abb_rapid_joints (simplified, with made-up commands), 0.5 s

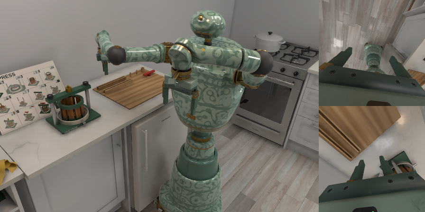R joints 103 13 85 111 47 109 53, 207 -594 204, 1 0 -100, 53 85 0, 44. L joints 130 23 -107 73 163 -121 89, 504 144 379, 0 0 -100, 0 -100 0, 110. Torso joints 395. Base. Camera 1223 599 894, -68 -52 -52, -61 79 2
T_ROB_R: MoveAbsJ [102.6,12.6,85.4,111.3,47.0,109.2,52.6], v10, fine, tool0;
T_ROB_R: g_MoveTo 44.2;
T_ROB_L: MoveAbsJ [130.1,23.0,-106.6,73.4,163.2,-121.2,89.5], v10, fine, tool0;
T_ROB_L: g_MoveTo 110.0;
Set_torso [395.3];
Set_base [0.0,0.0,0.0];

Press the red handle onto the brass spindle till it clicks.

T_ROB_R: MoveAbsJ [106.9,28.6,86.5,118.1,51.5,98.9,26.9], v300, fine, tool0;
T_ROB_L: MoveAbsJ [130.1,23.0,-106.6,73.4,163.2,-121.3,89.5], v10, fine, tool0;
